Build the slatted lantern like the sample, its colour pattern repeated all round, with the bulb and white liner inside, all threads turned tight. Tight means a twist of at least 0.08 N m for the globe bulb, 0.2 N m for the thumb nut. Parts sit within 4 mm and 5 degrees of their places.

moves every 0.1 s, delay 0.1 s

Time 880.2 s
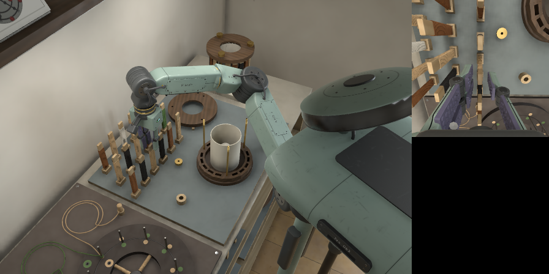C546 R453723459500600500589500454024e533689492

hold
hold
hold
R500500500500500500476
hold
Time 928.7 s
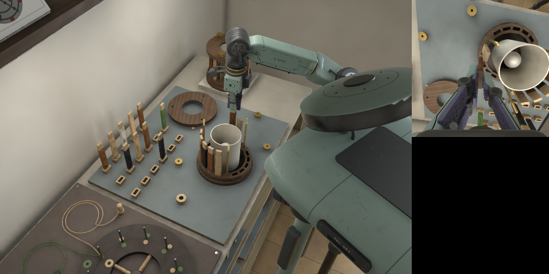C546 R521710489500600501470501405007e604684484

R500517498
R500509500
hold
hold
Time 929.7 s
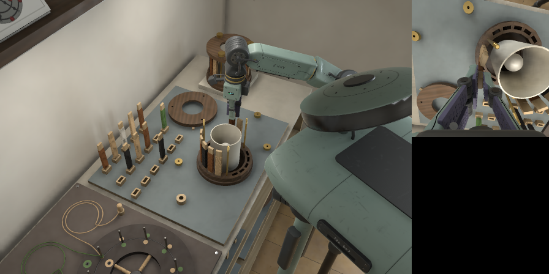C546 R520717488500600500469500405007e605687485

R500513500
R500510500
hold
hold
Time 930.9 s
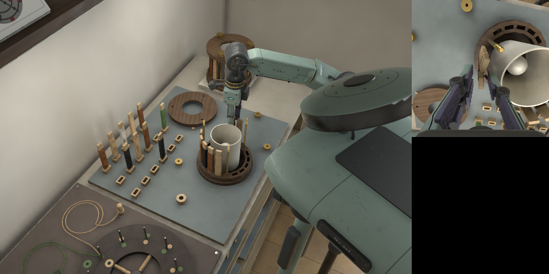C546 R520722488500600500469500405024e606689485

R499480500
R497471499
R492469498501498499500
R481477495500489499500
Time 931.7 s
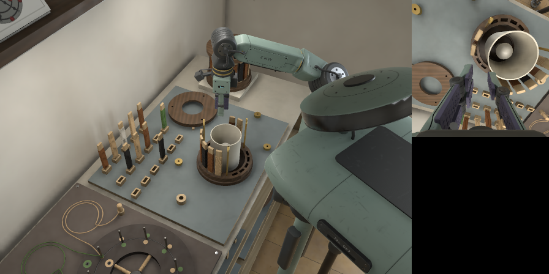C546 R508708485500600500495500400024e591682489

R436501483500459501500
R435502483500458501500
R436504484500458501500
R441511485500461501500
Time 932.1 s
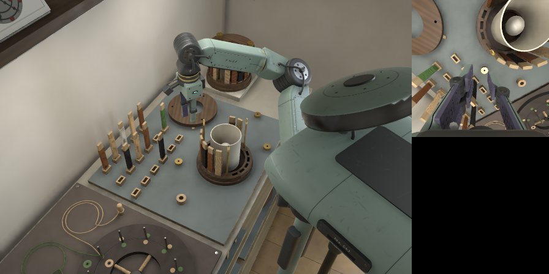C546 R482708478501600500550499413024e563684495

R451517487500466501500
R465519491500474501500
R479516495500482501500e484504498
R490510499e497499499
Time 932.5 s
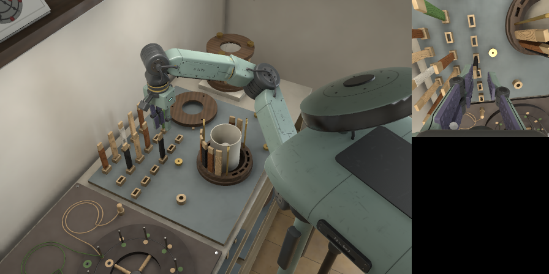C546 R462713472501600500585499447024e541689494

R497504500501497501500
hold
hold
hold
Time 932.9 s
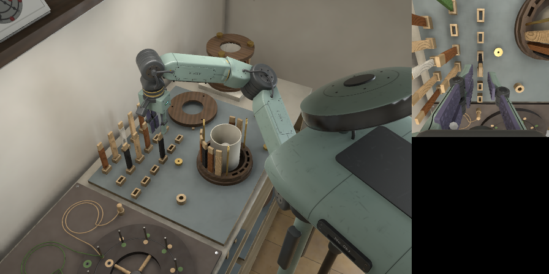C546 R459716471500600500589500454024e540688494

hold
R501509500
R502519501
R501523501
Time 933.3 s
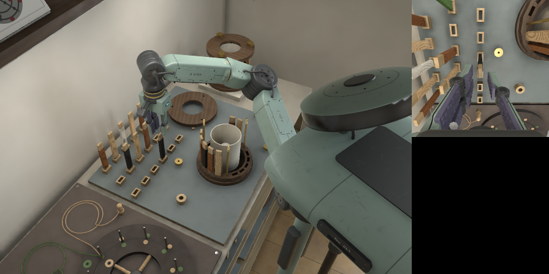C546 R460718471500600500589500454024e540689494

R500521501
R500513500
hold
hold
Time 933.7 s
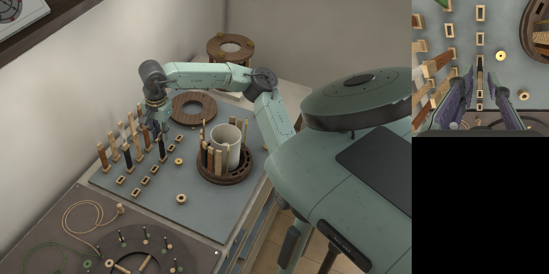C546 R460725472500600500589500454024e542693496

R500500500
R500500500499500500476
hold
R500500500
hold
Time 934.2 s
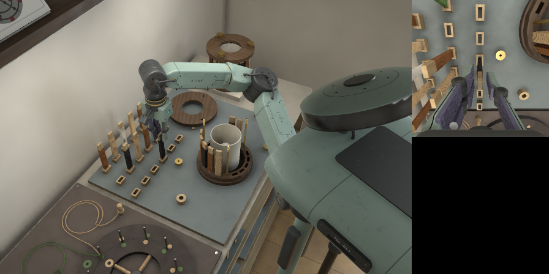C546 R460725472500600500589500454017e542693496

hold
hold
hold
hold
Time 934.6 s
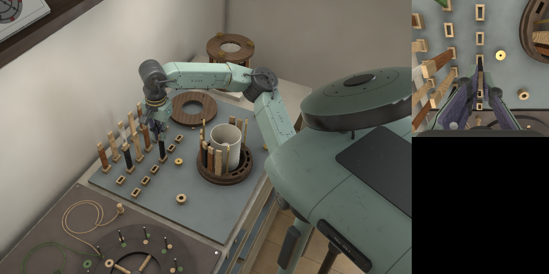C546 R460725472500600500589500454007e542693496

R500498500
R500490500
R501480500
R505472502500502500500
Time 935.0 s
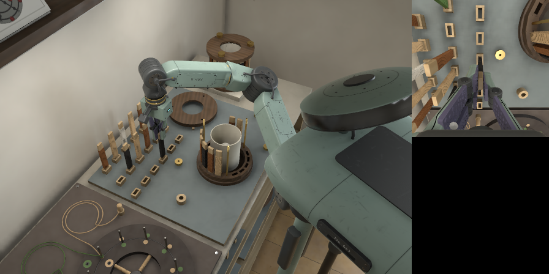C546 R460723472500600499589500454007e542692496

R511469506501505500500
R523472514500513500500
R536477521500522500500
R547485526500528500500
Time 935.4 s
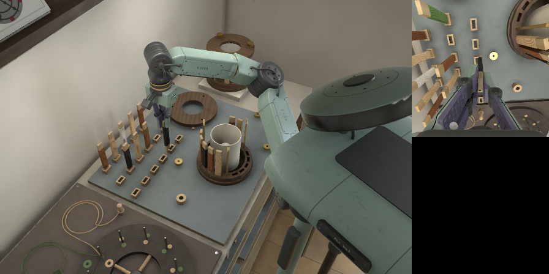C546 R466711475500600500582500443007e545686494

R554490529500532500500
R556496531500533499500
R557499531500533499500
R556500529500531499500
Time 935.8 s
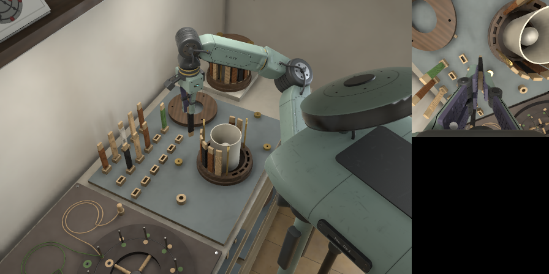C546 R488708487499600500549500413007e567684495

R554500525500530499500
R546500518499525499500
R536501509499519499500
R523501495500512499500
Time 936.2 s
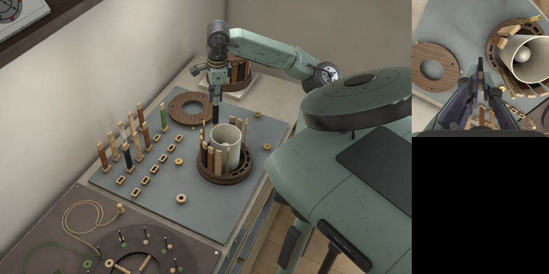C546 R508708497499600500513500401007e589684491

R514502482500507500500
R506506478
R502511482
R500516490
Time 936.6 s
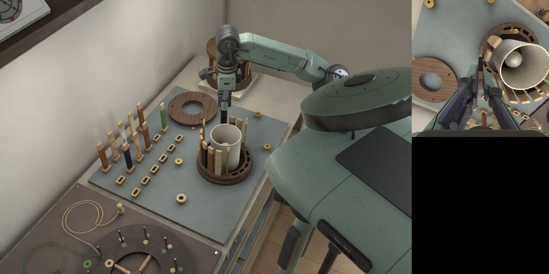C546 R514710490499600500504500400007e597684488

R499518496
R499512499500500500500
R500505500
hold
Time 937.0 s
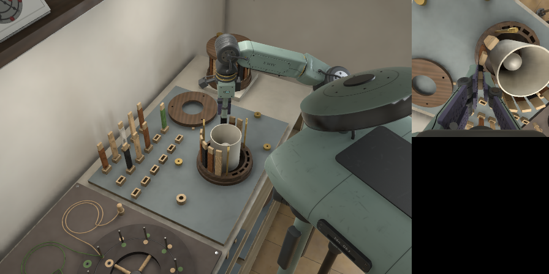C546 R513715489500600500504500400007e598686489

hold
R500501500
R501503500
R501506500
R500509500
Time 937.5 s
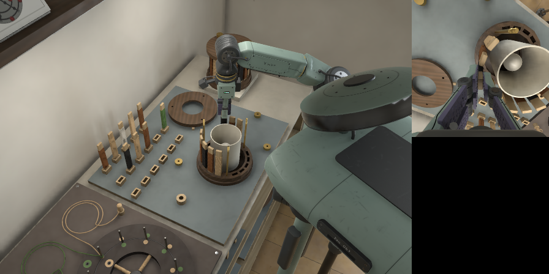C546 R514716489500600500504500400007e598687489

R500512500
R500515500
R500510500
hold
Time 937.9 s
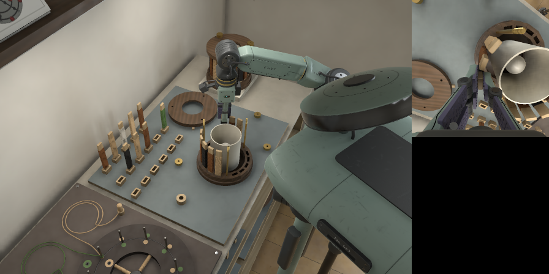C546 R514721489499600500504500400007e599689489

hold
R500500500500500499517
hold
hold
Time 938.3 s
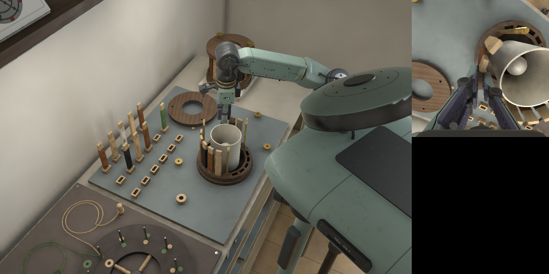C546 R514722489500600500504500400008e599689489

hold
hold
hold
R500498500
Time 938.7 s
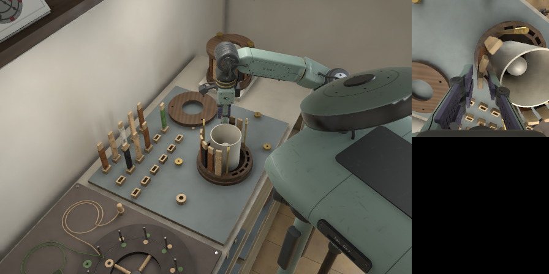C546 R514722489500600500504500400024e599689489

R500490500
R500480500
R497471501
R491469503500498500500
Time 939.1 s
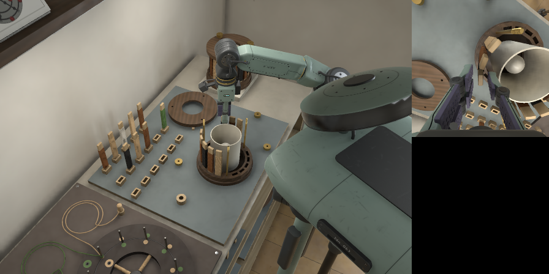C546 R514718489500600500504500400024e599687489

R479477506500493500500
R466489510500487500500
R452497514500481500500
R441500516500477500500
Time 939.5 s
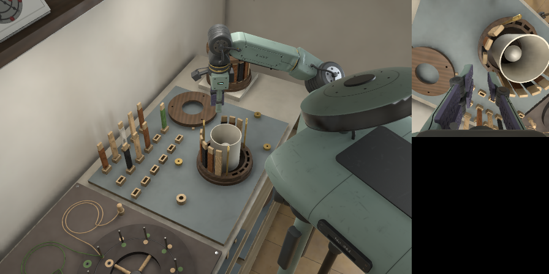C546 R506708491500600500513500401024e589683490

R435501518500475501500
R434501519501474501500
R435501519501475501500
R434501518501474501500
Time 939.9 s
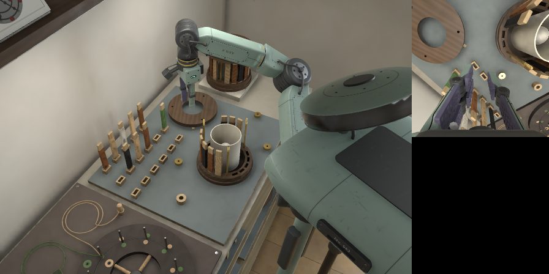C546 R481708498500600499545499411024e563684495

R434502518501474501500
R435504519501474501500
R440511517501476501500
R448517515502479501500
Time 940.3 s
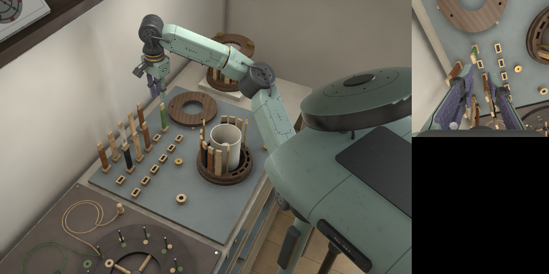C546 R455708505501600498574498432024e535685490

R463519511502484501500
R477517508501489501500
R489510504501494501500
hold
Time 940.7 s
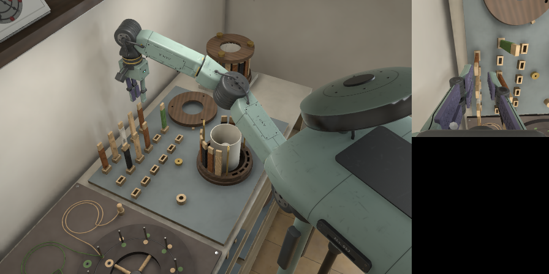C546 R438715509501600499588499452024e517689483

hold
hold
hold
Re503492498
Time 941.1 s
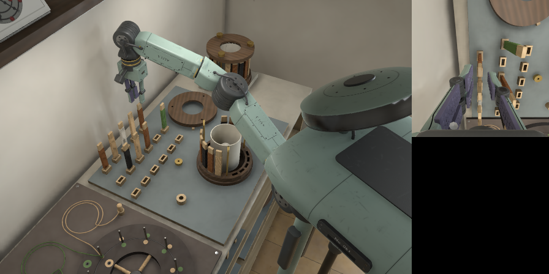C546 R437716509500600500589500453024e517689483

Re505486495
Re505484494
R500500500e504486494
Re503487494
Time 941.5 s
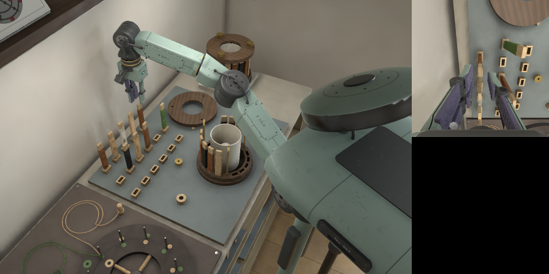C546 R437716509500600500588500453024e518685482

hold
hold
hold
R500502501
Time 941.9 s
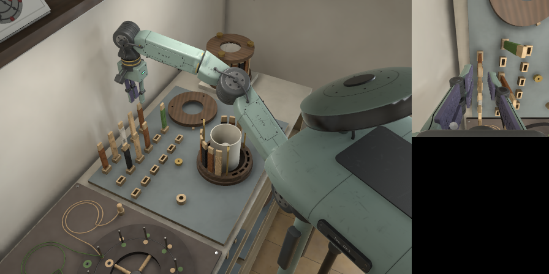C546 R437716509500600500588500453024e518682480

R500510501
R500519501
R501523501
R501521501
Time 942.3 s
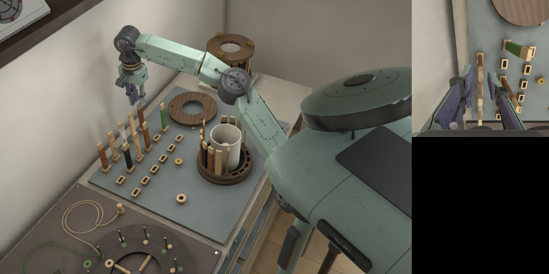C546 R437721510500600500588500453024e520683482

R500513500
R500505500
hold
hold
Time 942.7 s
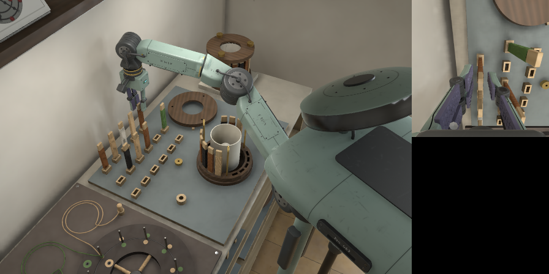C546 R438726510500600500588500453024e522685484

R500500500500500500476
hold
hold
hold
hold
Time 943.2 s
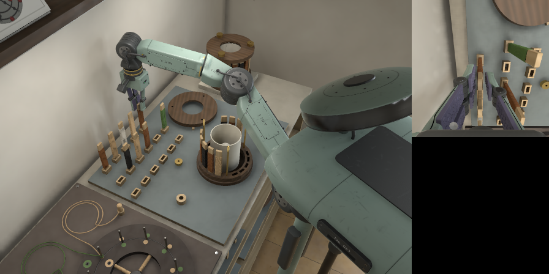C546 R438726510500600500588500453012e522685484

hold
hold
hold
R500498500
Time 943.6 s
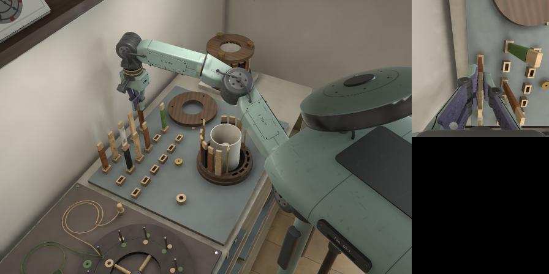C546 R438726510500600500588500453007e522685484

R500489500
R500479499
R505471496500501500500
R513468493500503500500
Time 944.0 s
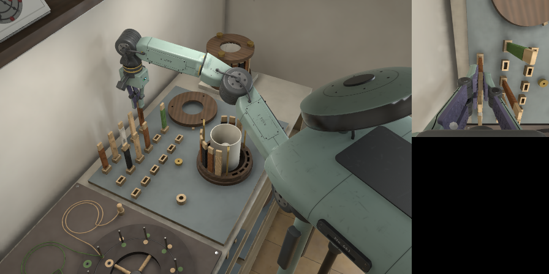C546 R438722510500600500588500453007e521683483

R527472486500509500500
R540479480500514500500e546488515
R546486480499516500500e552496519
R547491484499515500500e549502518
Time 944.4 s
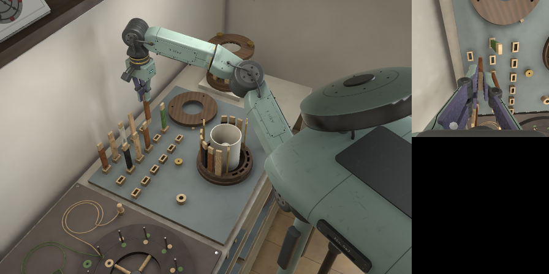C546 R448711504500600501583501444007e532677484

R553495487499517499500e553503516
R560498490499518499500
R564500492499519499500
R566501492499520499500
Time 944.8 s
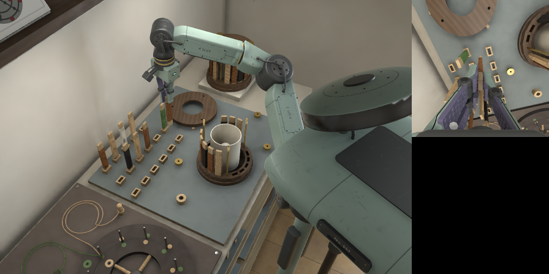C546 R469708499499600501567501426007e554677491

R567501492499520499500e563509500
R562500491498519500500e557513498
R551501486498514499500
R536502479499508499500
